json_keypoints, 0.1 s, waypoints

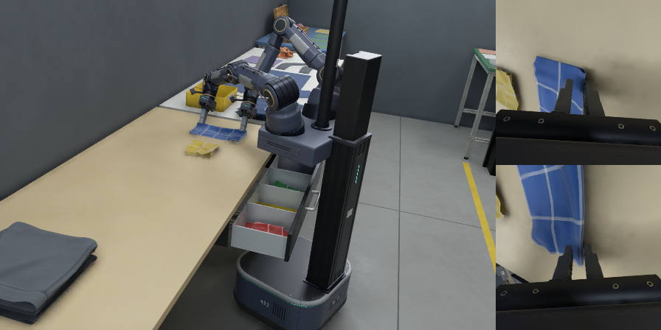R 394 -20 823, -20 52 -83, 29 -78 -56, 16. L 590 53 824, -19 52 -83, 29 -78 -56, 16. Base. Camera -880 1709 1633, 52 -74 -42, -79 -61 8
{"right": {"points": [417.4, -82.8, 922.7, 388.5, -6.4, 832.9, 399.1, -34.6, 812.8]}, "left": {"points": [613.4, -9.9, 923.4, 595.5, 38.8, 813.6, 585.0, 67.0, 833.9]}, "base": [0.0, 0.0, 0.000]}

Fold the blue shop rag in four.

{"right": {"points": [418.1, -87.3, 928.6, 389.3, -10.8, 838.9, 400.0, -39.0, 818.8]}, "left": {"points": [614.2, -12.9, 930.3, 596.4, 34.2, 819.8, 585.8, 62.8, 839.7]}}
